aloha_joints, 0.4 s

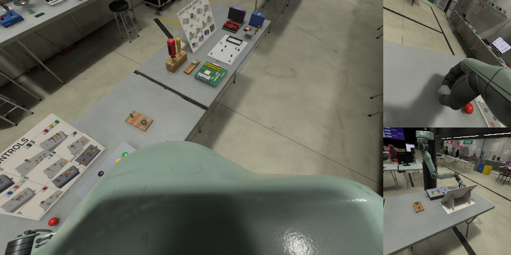R joints -85 19 88 1 -70 -2, 105 627 831, 0 0 -100, 4 100 0, 26, tips 20 32 149, 31 77 150, 8 77 150, -13 49 71. Torso joints 655. Base. Camera 91 -19 1616, 44 -14 -89, -30 -95 0
[-1.491, 0.331, 1.536, 0.026, -1.222, -0.040, 0.22, 0.020, 0.032, 0.149, 0.031, 0.077, 0.150, 0.008, 0.077, 0.150, -0.013, 0.049, 0.071, 0.655, 0.000, 0.000, 0.000]

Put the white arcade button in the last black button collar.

[-1.426, 0.320, 1.649, 0.063, -1.329, -0.093, 0.10, 0.021, 0.045, 0.145, 0.030, 0.072, 0.148, 0.008, 0.070, 0.147, -0.013, 0.051, 0.068, 0.655, 0.000, 0.000, 0.000]
